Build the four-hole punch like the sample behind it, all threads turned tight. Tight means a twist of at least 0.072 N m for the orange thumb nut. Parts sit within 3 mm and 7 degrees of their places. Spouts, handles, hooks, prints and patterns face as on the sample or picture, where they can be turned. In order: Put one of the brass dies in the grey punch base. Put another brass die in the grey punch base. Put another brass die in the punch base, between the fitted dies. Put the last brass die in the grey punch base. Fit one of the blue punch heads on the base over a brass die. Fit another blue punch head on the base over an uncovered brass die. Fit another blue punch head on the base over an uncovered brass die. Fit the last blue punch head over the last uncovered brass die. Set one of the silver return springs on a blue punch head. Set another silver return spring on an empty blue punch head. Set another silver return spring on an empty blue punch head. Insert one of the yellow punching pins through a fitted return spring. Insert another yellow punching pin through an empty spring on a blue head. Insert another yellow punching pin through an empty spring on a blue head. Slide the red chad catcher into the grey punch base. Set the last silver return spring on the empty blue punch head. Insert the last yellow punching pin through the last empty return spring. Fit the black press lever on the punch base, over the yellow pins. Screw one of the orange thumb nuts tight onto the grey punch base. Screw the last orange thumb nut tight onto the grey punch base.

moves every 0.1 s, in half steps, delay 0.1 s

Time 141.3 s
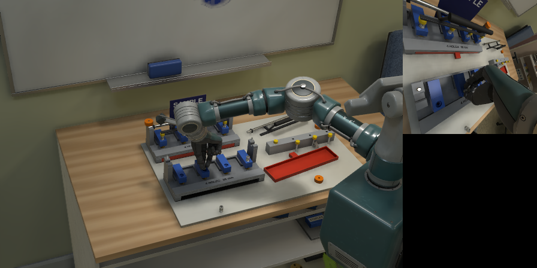C537 R512774583509597479548515586003t515537625i524556626m506554625r490541561l478539556e577708574

R504500487527500509500
R502500486532500510500t502506498m500499500l501501499
R502500489529500507500
R503500491517500505500e493490493
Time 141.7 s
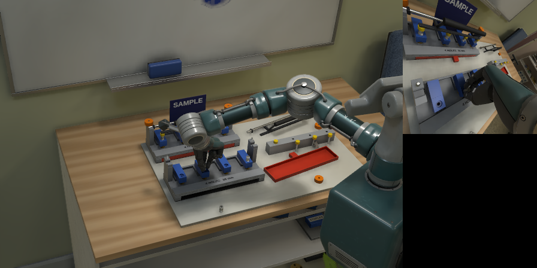C537 R512775581503600497548502588003t515537625i524556626m506555626r490541561l479540555e578706575

R501500496
R500500497
hold
hold
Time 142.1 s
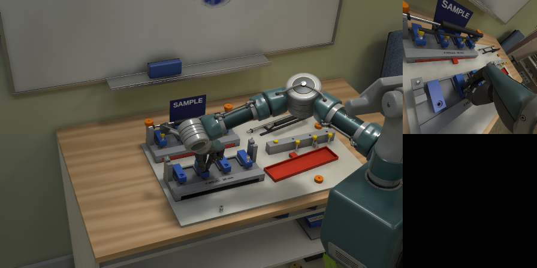C537 R512775581501600502548498588003t515537624i524556626m506555626r490541561l479540555e577705574

R500492497497500497500
R500486500490500496500
R500488503480500495500
R500496506474500492500
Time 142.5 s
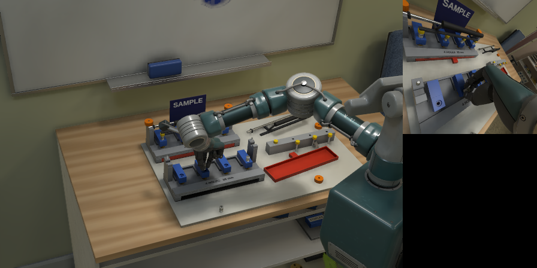C537 R512774581503600497548501588003t515537624i524556626m506555626r490541561l479540555e578705574

R500500506474500492500
R497500503479500494500
R500500500487500496500
R500500497494500497500
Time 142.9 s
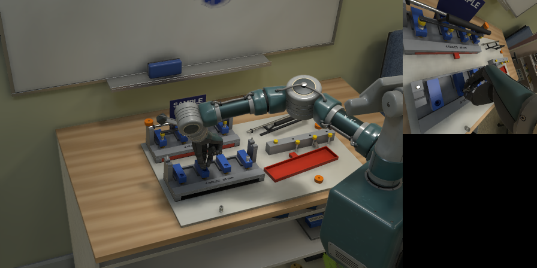C537 R512774582508597479548514586003t515537624i524556626m506555626r490541561l479540555e578707575

hold
hold
R501498499500500500500
hold
hold
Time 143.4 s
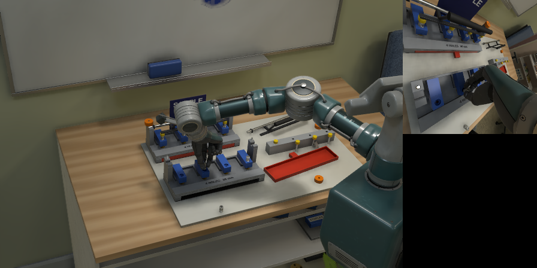C537 R512774582509597478548515586003t515537624i524556626m506555626r490541561l479540555e577707574

hold
R500500497501500501500
R501502499504500501500
R501504499
R500506500
R500506500
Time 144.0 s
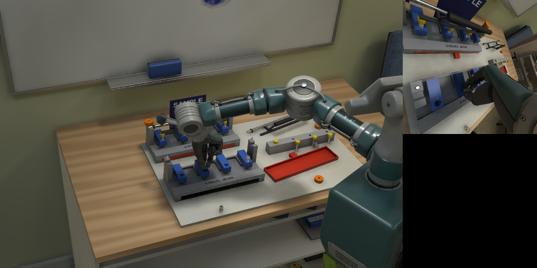C537 R513774582509597479548514586003t515537624i524556626m506555626r490541561l479540555e578707575

R500506500503500500500
R503504494516500504500
R502502489529500507500
R502500486531500507500
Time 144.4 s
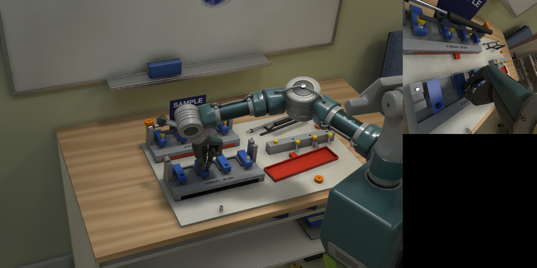C537 R513776582508598484548511587003t515537624i524556626m506555626r490541561l479540555e578708575

R501500487527500506500
R500500492517500505500e491492492
R501500496507500501500
hold
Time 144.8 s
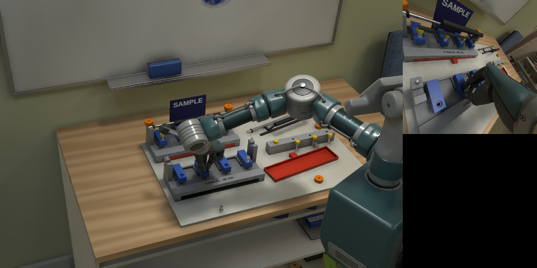C537 R513776581503600501548497588003t515537624i524556626m506555626r490541561l479540555e577706574

hold
hold
R500498497500496500500t501503499i499498499
R500498497500494500500t499500500i500499500m500499500
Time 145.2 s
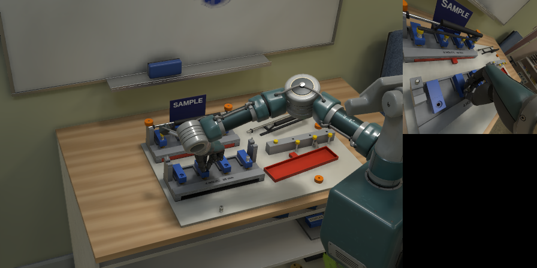C537 R513776581503600503548496588003t515537624i524557626m506555626r490541561l479540555e577705573

Rt500499500i500501500m500501500
Rt500498500i500502500m500502500
Rt500498500i500503500m500503500
Rt500497500i500503500m500504500
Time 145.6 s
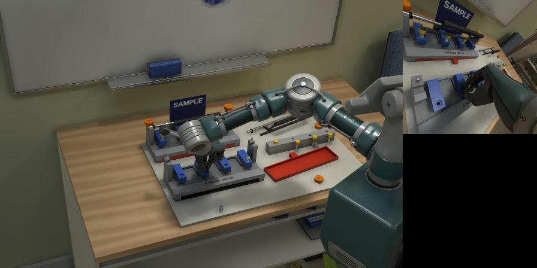C537 R513776581503600503546496589007t515535625i524559626m506556626r490541561l479540555e577705574

Rt500496500i500504500m500507500r500500502l500500502
R500496497l500499503
R500484497500502500500m500503500
R501470496500504500500r500500502l500499503
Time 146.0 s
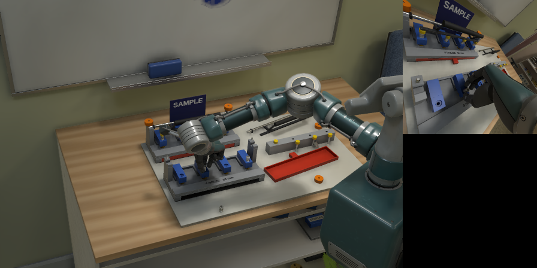C537 R513775581503600503546496589016t515531625i524563626m506563626r490541563l478540557e577705574

R507458487500502500500r500500502
R512458470500496500500r500500502
R522480447499486501500r500500502
R531510425497480503500l501500500e513490509
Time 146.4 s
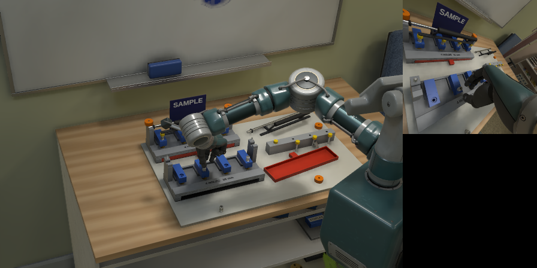C537 R514767577503600503545496589017t515531625i524563626m506563626r490541565l478539559e578701574

R536534414497478503500e506502505
R535544412499478501500e499512501
R534550417497478500500e493522499
R530550427497480500500e490524496
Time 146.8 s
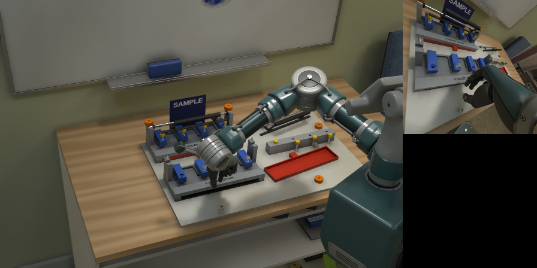C537 R522775560500600502530498595017t515531625i524563626m506563626r490541566l479539559e580701576

R521542451497488500500e490524496
R510530474497494500500e494516497
R504518490e497512500
R501508496e499504499
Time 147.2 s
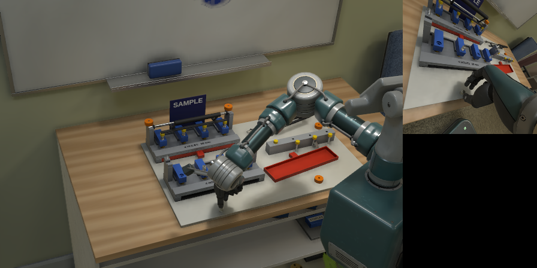C537 R526783551500600500522500598017t515531625i524563626m506563626r490541566l479539559e578705575

Re500500500
hold
R500498500
hold
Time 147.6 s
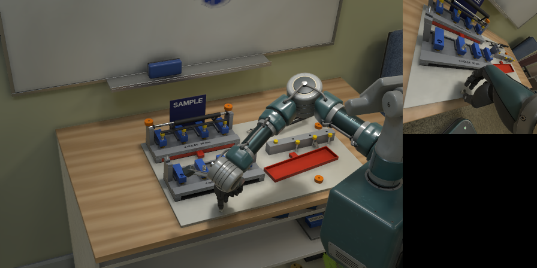C537 R526783551500600500522500598017t515531625i524563626m506563626r490541566l479539559e578705575

hold
hold
R501510499503500500500
R500520500
R500524500
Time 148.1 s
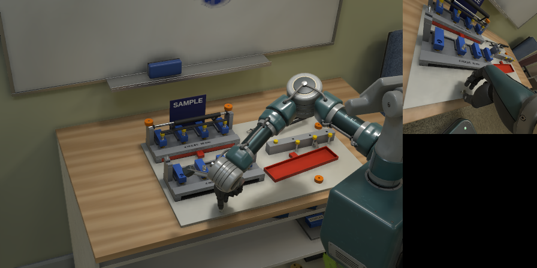C537 R526784551500600500522500598017t515531625i524563626m506563626r490541566l479539559e578706575

R501522499
hold
R500504497
hold
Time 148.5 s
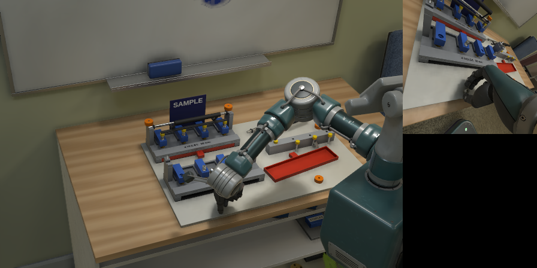C537 R526789551500600501522499598017t515531625i524563626m506563626r490541566l479539559e577708575

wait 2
Rt500506500i499493500m500494500
hold
Ri499492499m500494499
Rt500505499i500492499m500494499
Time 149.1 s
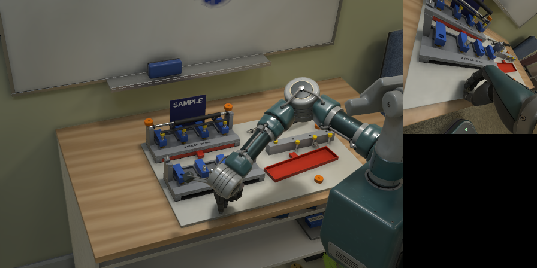C537 R526789551500600501522499598007t515535625i524557626m507558626r490541566l479539559e577709575

Rt500501499i500498499m500494499
Rt500505498i500498499m500499499
Rt501507498i499498499r500500498l500500498
Rr500500497
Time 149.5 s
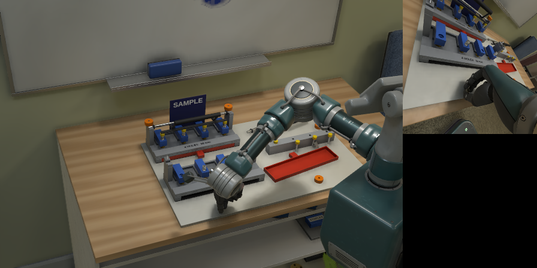C537 R526789551500600501522499598005t515535624i524555626m507555625r490541566l479539559e577709575

Ri499497499m499499499l500500497
Rt501504499m499497499r500500497
hold
Rr500501498l500501498
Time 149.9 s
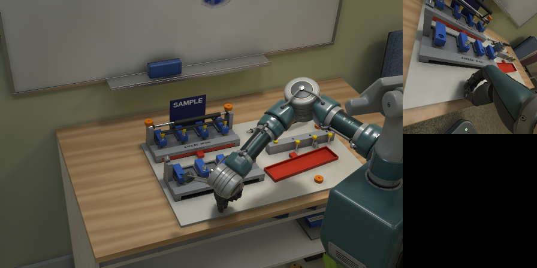C537 R526789551500600501522499598004t515537624i524555626m506556625r490540563l478539557e577709575

hold
R499492499m501500500
R496482502
R481468515496496499500
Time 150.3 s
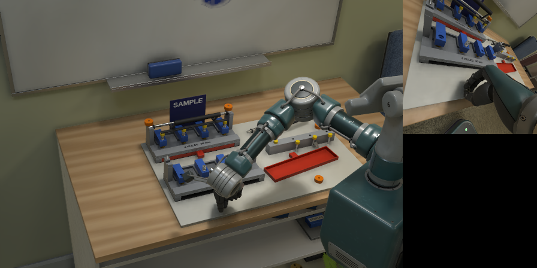C537 R526788551500600501522499598004t515536624i524555626m506555625r490541561l478540555e577708575

R457456534489494498500
R437452550484492496500
R427454558484490496500e500484497
R423456562484490496500e491486489
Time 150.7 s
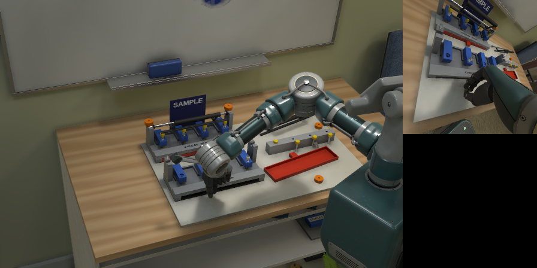C537 R516779559503600492517507598004t515536624i524556626m507556625r490541561l478540555e579705576

R422456561483490495500
R427466558484490494500
R438478549487490496500
R457492534491494497500
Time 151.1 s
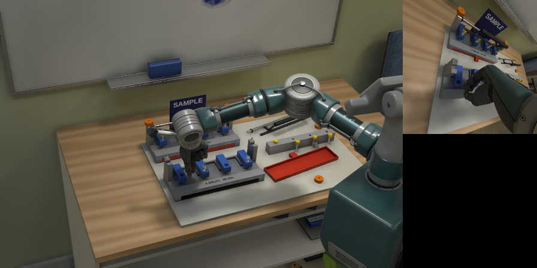C537 R500771572508598480511519598004t515536624i524556626m507556625r490541561l478540555e575704572

R479506516
R493514502
R500510497e497522500
R501504499
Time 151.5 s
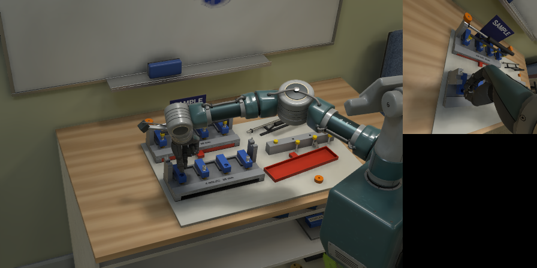C537 R495772576509597478509522597004t515536624i524556626m507556625r490541561l478540555e572707568

hold
hold
R501500496
hold
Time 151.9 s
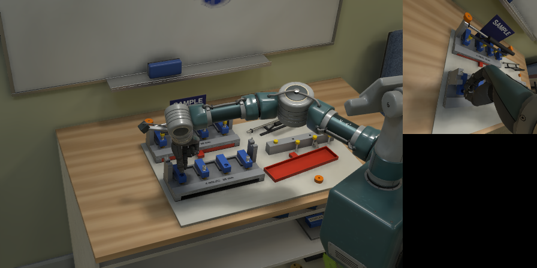C537 R495772576509597478509521597004t515536624i524556626m507556625r490541561l478540555e572709569

hold
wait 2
R501504496507500504500
R503508491513500507500
R501508493510500504500
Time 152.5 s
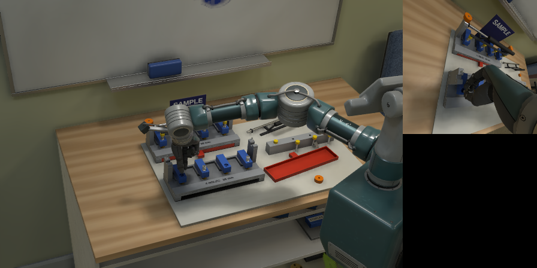C537 R495773576508598479509520598004t515536624i524556626m507556625r490541561l478540555e572709569

R500506497504500501500
R500506500
R501506501
R500506503
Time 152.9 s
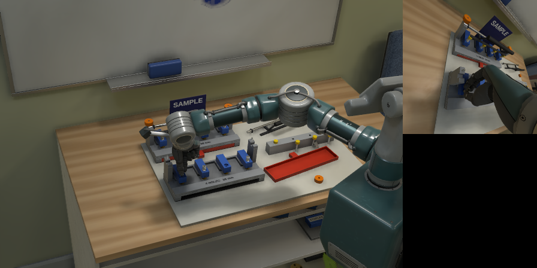C537 R495775575506599484508515598004t515536624i524556626m507556625r490541561l478540555e572709569

R500506500503500500500
R501504493513500507500
R504502487526500513500
R504500487532500513500
